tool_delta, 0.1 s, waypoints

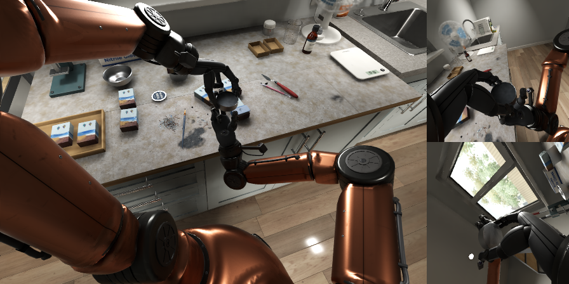R 32 351 360, 0 -100 0, -47 0 88, 68, tips 12 -1 105, 20 80 105, 5 79 106, -9 35 52. L 30 336 364, 37 84 -39, -73 0 -69, 48, tips 12 -10 105, 20 -71 106, 5 -70 105, -9 -34 49. Camera 568, 0 82 57, 100 0 0

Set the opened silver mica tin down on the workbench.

R501499478500499500503t500499500i500501500m500502500r500500502 L504499481500500500485t501488499i499506500m500507499r500499499
